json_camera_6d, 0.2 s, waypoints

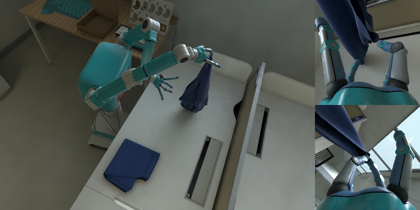R 286 -265 1119, 80 -10 59, 41 -63 -66, 0, tips 0 -4 124, 75 0 121, 0 5 121, -83 0 119. L 88 -104 1367, 85 50 16, -10 46 -89, 60, tips 0 37 123, 92 0 112, 0 -36 123, -92 0 112. Base. Camera 1392, 7 -55 -84
{"right": {"position": [0.286, -0.265, 1.119], "rotation": [-0.439, -0.769, 0.464, 0.413, -0.631, -0.656], "gripper": 0.000, "thumb": [0.000, -0.004, 0.124], "index": [0.075, 0.000, 0.121], "middle": [0.000, 0.005, 0.121], "ring": [-0.083, 0.000, 0.119]}, "left": {"position": [0.088, -0.104, 1.367], "rotation": [0.515, -0.739, -0.435, -0.095, 0.455, -0.885], "gripper": 0.060, "thumb": [0.000, 0.037, 0.123], "index": [0.092, 0.000, 0.112], "middle": [0.000, -0.036, 0.123], "ring": [-0.092, 0.000, 0.112]}, "base": [0.000, 0.000, 0.000]}

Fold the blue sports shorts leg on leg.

{"right": {"position": [0.286, -0.266, 1.117], "rotation": [-0.439, -0.769, 0.464, 0.411, -0.631, -0.658], "gripper": 0.000, "thumb": [0.000, 0.028, 0.094], "index": [0.075, 0.000, 0.121], "middle": [0.000, -0.032, 0.082], "ring": [-0.085, 0.000, 0.117]}, "left": {"position": [0.104, -0.078, 1.369], "rotation": [0.357, -0.743, -0.566, -0.180, 0.540, -0.822], "gripper": 0.060, "thumb": [0.000, 0.037, 0.123], "index": [0.096, 0.000, 0.108], "middle": [0.000, -0.036, 0.123], "ring": [-0.096, 0.000, 0.108]}, "base": [-0.001, 0.000, 0.000]}
